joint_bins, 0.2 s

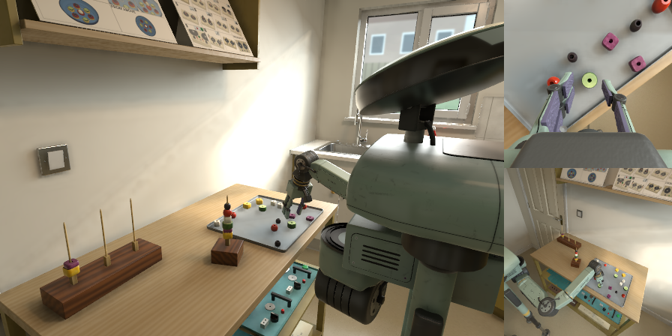R joints 102 89 -71 91 -99 91 -154, 575 -510 78, 26 -20 -94, -62 -78 -1, 48. Torso joints 621. Base. Camera 128 550 574, 50 -82 -27, -85 -52 1

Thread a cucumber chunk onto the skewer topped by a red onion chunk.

126 129 127 122 128 127 125 103 128 128 128 128
